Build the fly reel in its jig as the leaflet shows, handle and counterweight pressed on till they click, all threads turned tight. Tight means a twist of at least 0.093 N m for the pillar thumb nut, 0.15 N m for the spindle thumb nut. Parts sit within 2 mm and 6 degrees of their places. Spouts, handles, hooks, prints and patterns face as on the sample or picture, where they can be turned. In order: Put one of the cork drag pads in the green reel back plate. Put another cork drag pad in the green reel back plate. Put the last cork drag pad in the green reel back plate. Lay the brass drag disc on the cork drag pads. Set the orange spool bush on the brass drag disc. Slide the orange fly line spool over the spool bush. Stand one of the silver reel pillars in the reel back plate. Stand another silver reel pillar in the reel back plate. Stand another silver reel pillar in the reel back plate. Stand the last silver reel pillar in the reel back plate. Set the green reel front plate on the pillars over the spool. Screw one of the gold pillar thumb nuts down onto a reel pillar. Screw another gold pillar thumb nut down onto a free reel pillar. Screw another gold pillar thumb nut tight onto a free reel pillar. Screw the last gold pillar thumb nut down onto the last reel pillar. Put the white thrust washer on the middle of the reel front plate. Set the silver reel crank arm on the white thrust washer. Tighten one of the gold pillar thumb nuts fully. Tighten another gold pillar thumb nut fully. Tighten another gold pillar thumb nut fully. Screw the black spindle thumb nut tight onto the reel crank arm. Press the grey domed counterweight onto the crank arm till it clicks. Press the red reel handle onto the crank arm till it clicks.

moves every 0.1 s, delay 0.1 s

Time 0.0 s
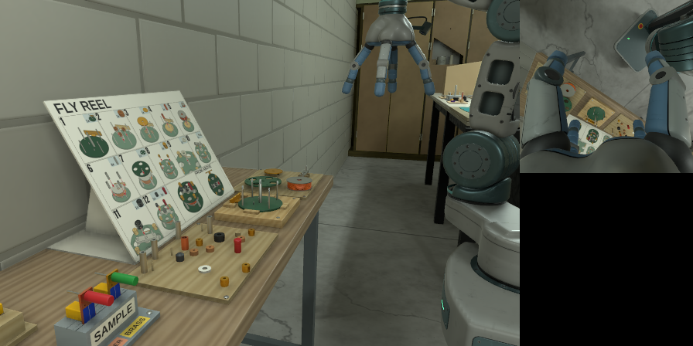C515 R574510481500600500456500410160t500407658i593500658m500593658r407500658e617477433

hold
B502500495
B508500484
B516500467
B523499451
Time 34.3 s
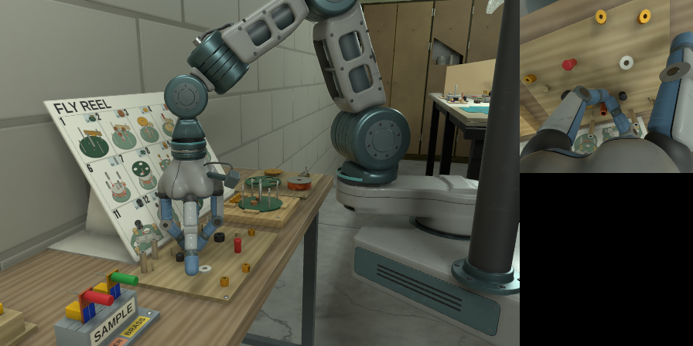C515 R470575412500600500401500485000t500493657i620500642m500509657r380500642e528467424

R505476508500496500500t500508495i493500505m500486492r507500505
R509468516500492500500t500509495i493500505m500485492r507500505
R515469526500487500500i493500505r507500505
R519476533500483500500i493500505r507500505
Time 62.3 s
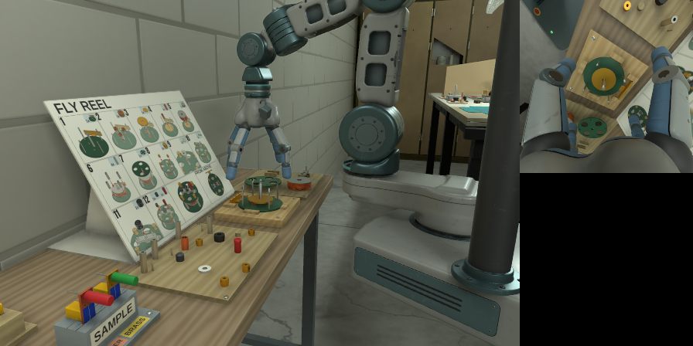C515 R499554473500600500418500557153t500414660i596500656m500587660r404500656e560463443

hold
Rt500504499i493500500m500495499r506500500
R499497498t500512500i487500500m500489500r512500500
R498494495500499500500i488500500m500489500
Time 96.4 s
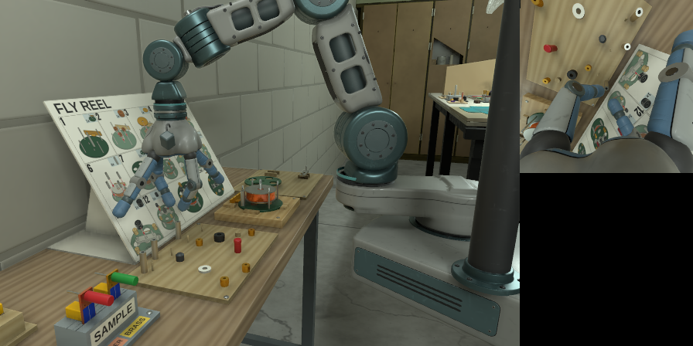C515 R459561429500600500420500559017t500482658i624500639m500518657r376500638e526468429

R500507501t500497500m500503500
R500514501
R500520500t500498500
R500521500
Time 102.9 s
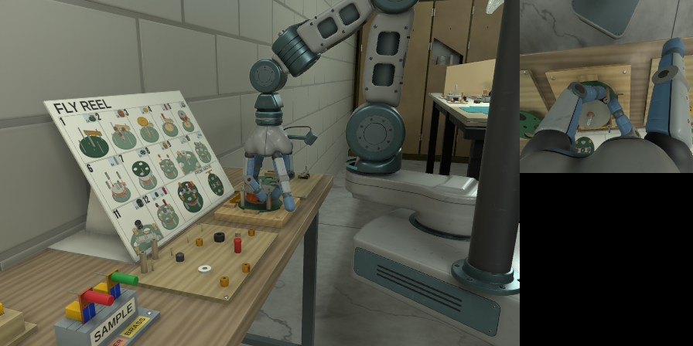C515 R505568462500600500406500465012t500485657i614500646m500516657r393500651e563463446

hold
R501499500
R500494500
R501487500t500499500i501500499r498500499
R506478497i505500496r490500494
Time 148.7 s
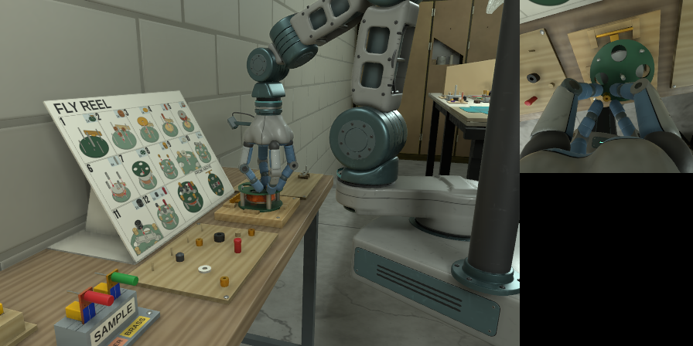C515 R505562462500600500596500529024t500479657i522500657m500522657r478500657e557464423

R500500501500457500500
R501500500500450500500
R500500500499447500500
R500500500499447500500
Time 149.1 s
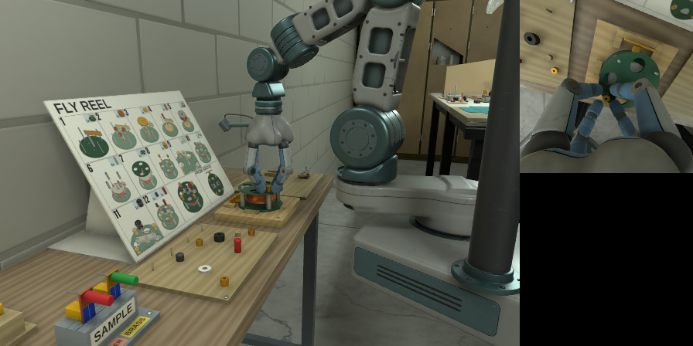C515 R505562462500600500559500580024t500479657i522500657m500522657r478500657e559464427

R500500500500447500500
R500500500500447500500
R500500500500447500500
R500500500500447500500
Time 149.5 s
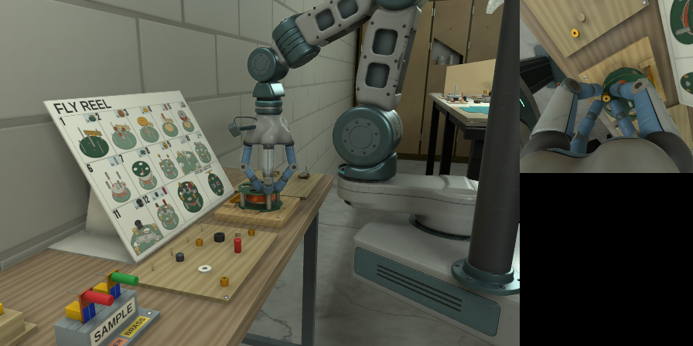C515 R505562462500600500486500599024t500479657i522500657m500522657r478500657e562464432

R500500500500447500500
R500500500499447500500
R500500501499447500500
R500500500500448500500
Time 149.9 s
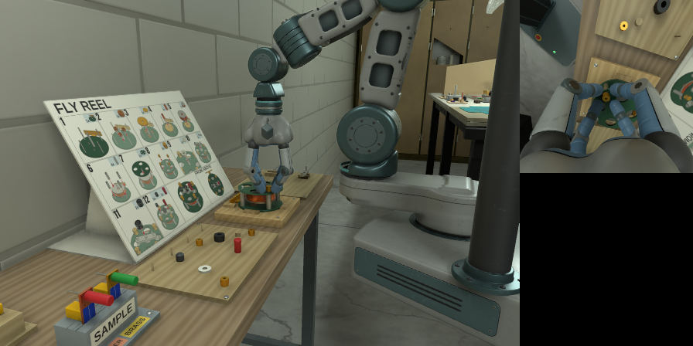C515 R505562462500600500420500560024t500479657i522500657m500522657r478500657e565464438

R500500500500448500500
R500500500500447500500
R500500500500447500500
R500500500500447500500
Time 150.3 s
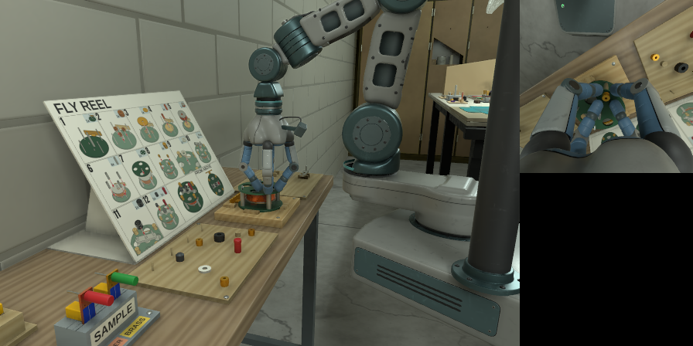C515 R505562462500600500401500487024t500479657i522500657m500522657r478500657e567464444

R500500500500447500500
R500500500500447500500
R501500500500447500500
R500500500500447500500
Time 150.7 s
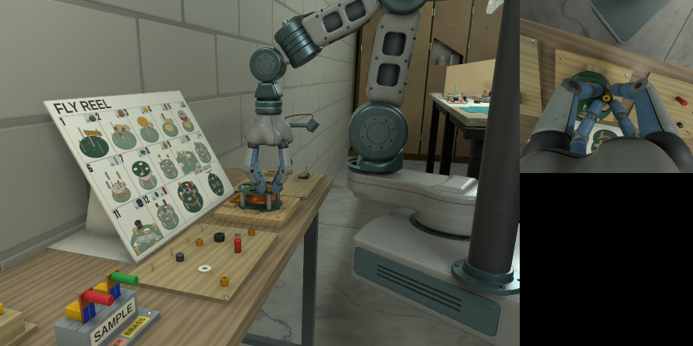C515 R505562462500600500438500421024t500479657i522500657m500522657r478500657e568464449

R500500500500448500500
R500500500500448500500
R500500500500447500500
R500500500500447500500
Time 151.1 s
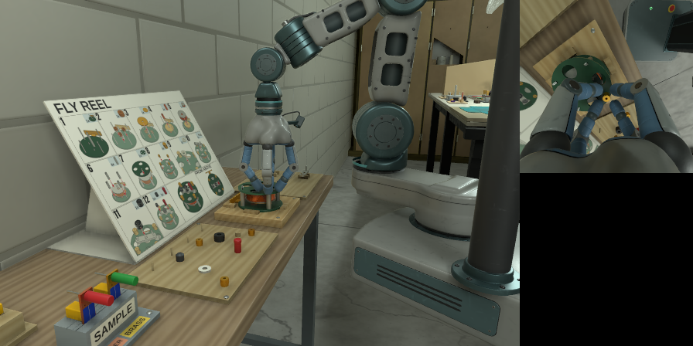C515 R505562462500600500511500401024t500479657i522500657m500522657r478500657e568463453

R500500500500447500500
R500500500500451500500
R500500500500458500500
R501500500500471500500
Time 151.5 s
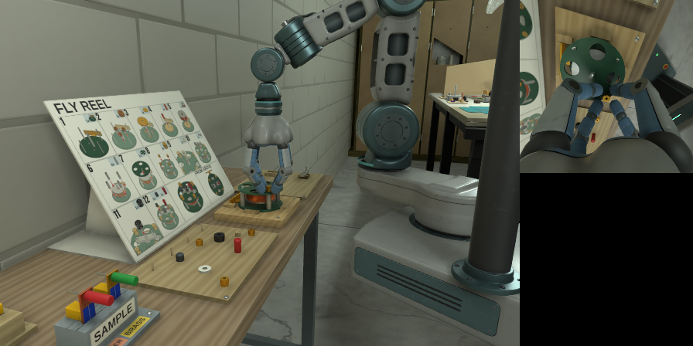C515 R505562462500600500575500434024t500479657i522500657m500522657r478500657e568463455

R500500500500487500500
hold
R500500500
hold
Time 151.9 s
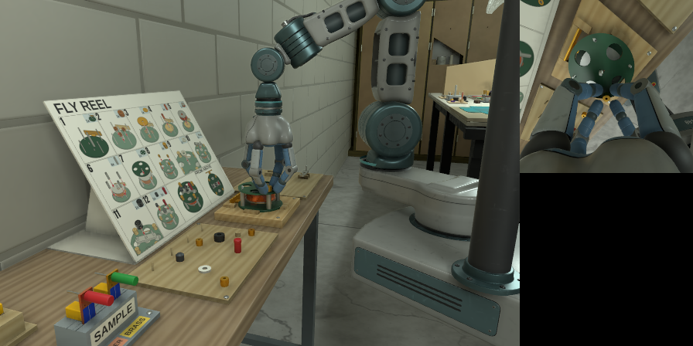C515 R505562462500600500586500449024t500479657i522500657m500522657r478500657e568463456

Rt500504500i495500500m500495500r505500500
hold
Rt500504500i495500500m500495500r505500500
Rt500504500i495500500m500495500r505500500
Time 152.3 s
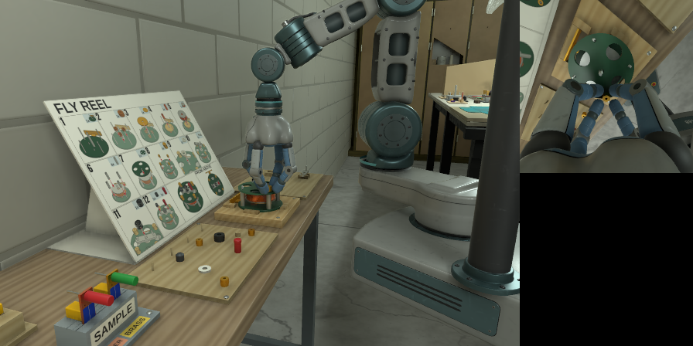C515 R505562462500600500586500449017t500482657i518500657m500518657r482500657e568463456

Rt500504500i495500500m500495500r505500500
Rt500504500i495500500m500495500r505500500
Rt500499500i499500499m500499499r501500499
Rt500503498i493500496m500493496r507500496
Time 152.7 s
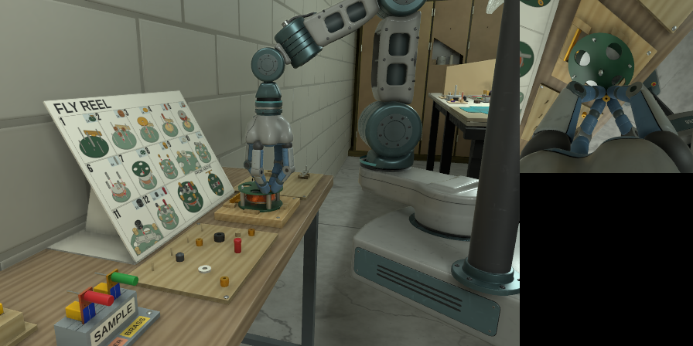C515 R505562462500600500586500449011t500485658i515500658m500515658r485500658e569463456

Rt500507496i487500493m500488493r512500493
Rt500510495i485500492m500485492r516500492
R500499500500506500500r515500492
R500499500500518500500t500508496i486500492
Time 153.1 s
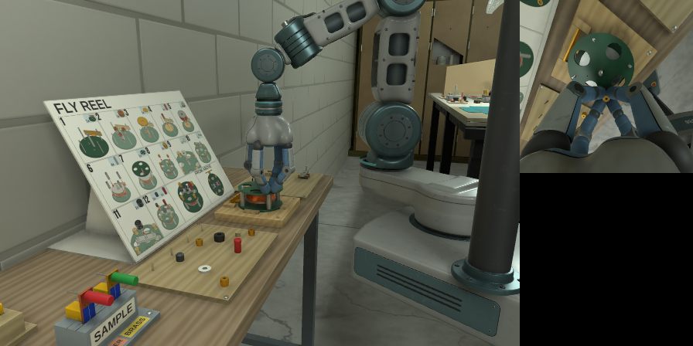C515 R505562462500600500585500448008t500486656i514500657m500513657r487500657e568463456

R500499500500532500500
R500499500500545501500e500500491
R500499500500552500500
R500499500500555500500
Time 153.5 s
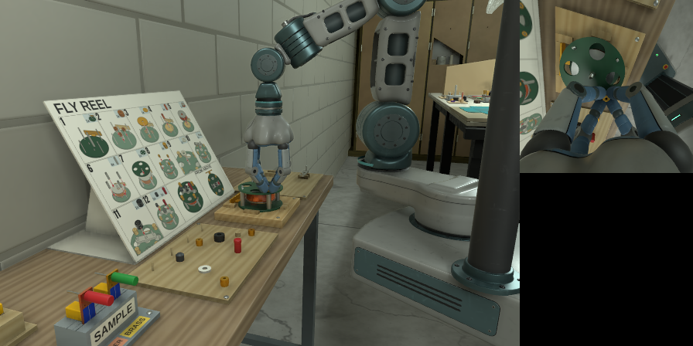C515 R505562462500600500556500417008t500486656i513500657m500513657r487500657e568463454

R500500500500555500500
R500499500500555500500
R500499500500555500500
R500499500500555500500
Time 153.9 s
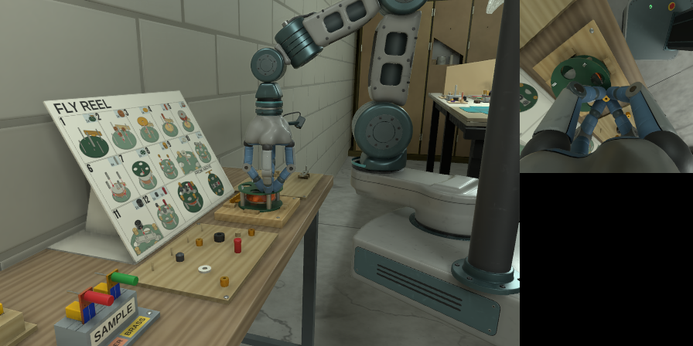C515 R505562462500600500470500405008t500486656i513500657m500513657r487500657e568463449

R500499500500555500500
R500500500500554500500
R500500500500554500500
R500499500500555500500
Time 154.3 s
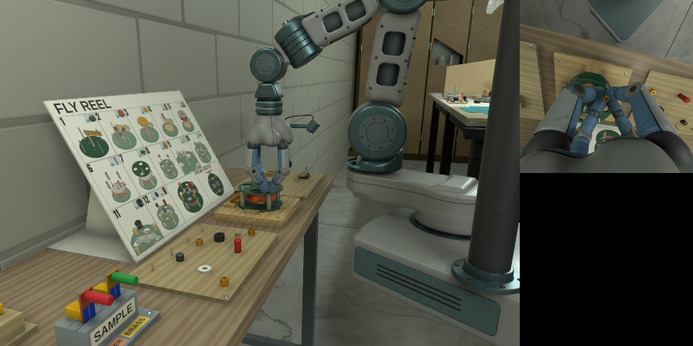C515 R505562462500600500411500455008t500486656i513500657m500513657r487500657e567464444

R500499500500555500500
R500499500500555500500
R501499500500555500500
R500499500500555500500
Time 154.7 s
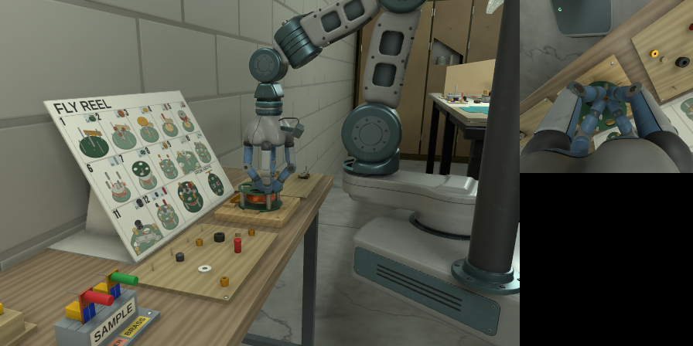C515 R505562462500600500406500534008t500486656i513500657m500513657r487500657e565464439

R500499500500554500500
R500499500500554500500
R500499500500555500500
R500499500500555500500
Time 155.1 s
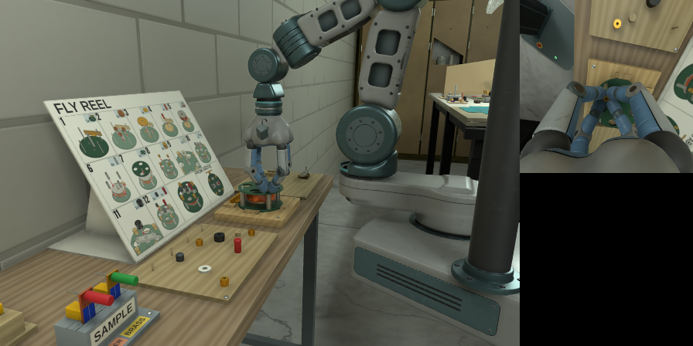C515 R505562462500600500459500591008t500486656i513500657m500513657r487500657e562464433

R500499500500555500500
R500499500500555500500
R500499500500554500500
R500499500500554500500
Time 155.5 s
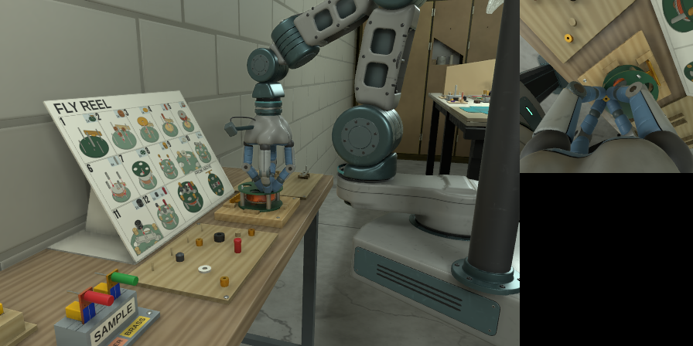C515 R505562462500600500537500593008t500486656i513500657m500513657r487500657e559464428

R500499500500555500500
R500499500501555500500
R500499500501555500500
R500499500500555500500
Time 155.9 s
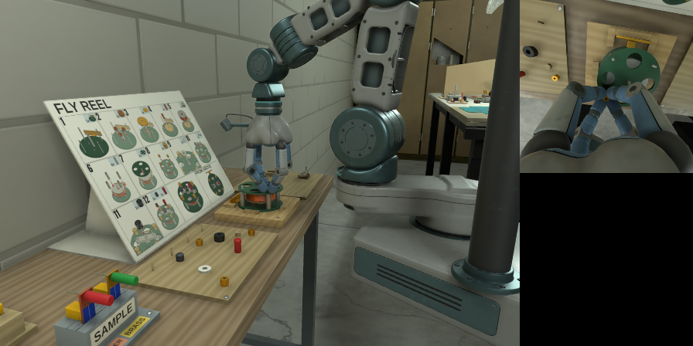C515 R505562462500600500593500538008t500486656i513500657m500513657r487500657e556463423

R500500500500550500500
R500499500500543500500e493500489
R500499500501530500500
R500499499501514500500
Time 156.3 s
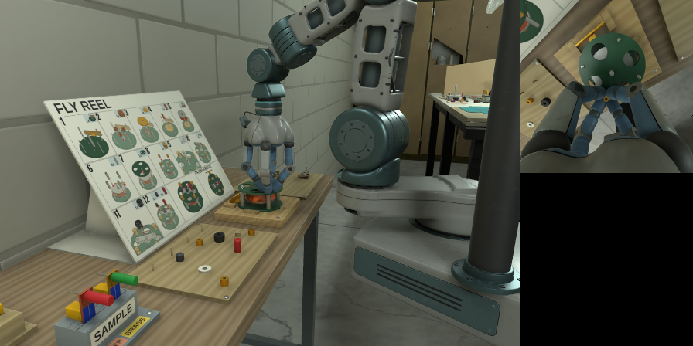C515 R505562462500600499597500476008t500486656i513500657m500513657r487500657e553463420

R500499500
hold
hold
hold
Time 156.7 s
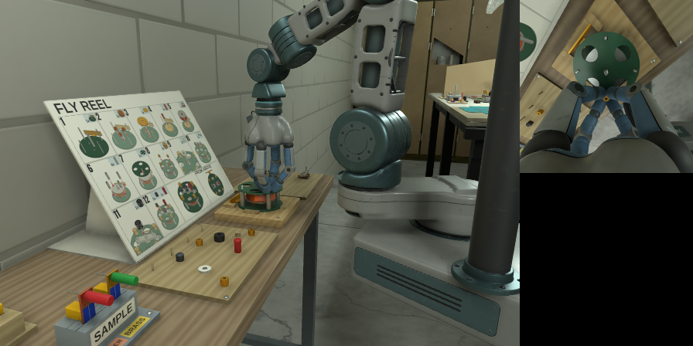C515 R505562462500600500593500464008t500486656i513500657m500513657r487500657e553463419

hold
hold
R500498500
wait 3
R501499500500496500500t500504498i493500496m500493496r508500496
